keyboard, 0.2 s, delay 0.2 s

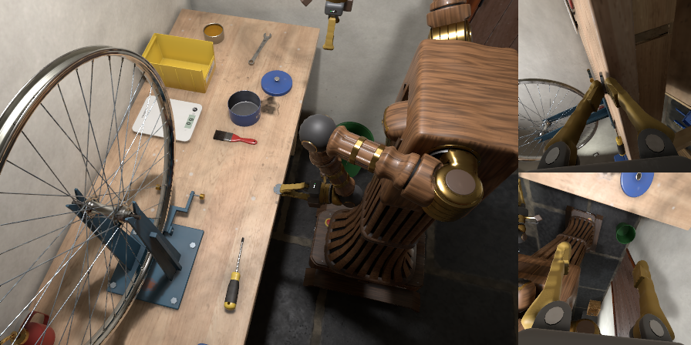R 191 774 897, 3 100 0, 23 0 97, 100. L 55 1105 551, -94 27 23, 26 96 -7, 4. Camera 1998, -2 87 49, 100 3 0

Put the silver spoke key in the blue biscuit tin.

L> a21 r22 w24 k1 l4 x4
